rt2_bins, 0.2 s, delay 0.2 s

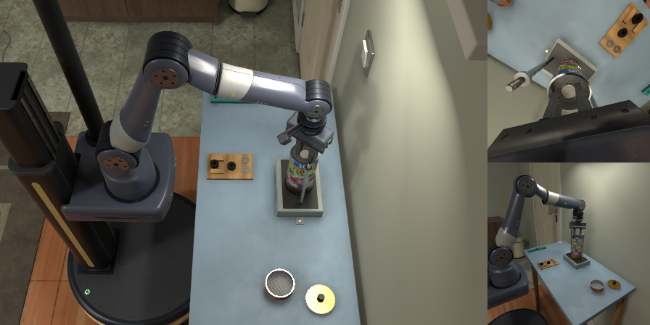R 550 -12 200, 1 0 -100, -80 59 0, 26. Base. Camera 390 -737 1284, 0 54 -84, 100 2 1

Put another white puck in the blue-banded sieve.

0 128 128 128 128 128 128 162 128 128 128
